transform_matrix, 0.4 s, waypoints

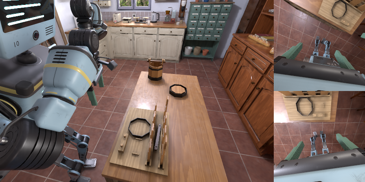R 417 -113 1184, 0 0 -100, 0 -100 0, 110. L 343 128 1255, 0 0 -100, 0 -100 0, 110. Base. Camera 586 -531 1510, -1 80 -61, 100 0 -2
right matrix: 1.000 -0.001 0.000 0.417 -0.001 -1.000 0.002 -0.113 0.000 -0.002 -1.000 1.184; gripper: 0.110
left matrix: 1.000 0.000 0.000 0.343 0.000 -1.000 0.001 0.128 0.000 -0.001 -1.000 1.255; gripper: 0.110
base: 0.000 0.000 0.000

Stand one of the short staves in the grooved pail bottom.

right matrix: 1.000 -0.001 0.001 0.417 -0.001 -1.000 0.001 -0.113 0.001 -0.001 -1.000 1.185
left matrix: 1.000 0.000 0.001 0.343 0.000 -1.000 0.000 0.128 0.001 0.000 -1.000 1.256
base: 0.005 0.038 -0.179
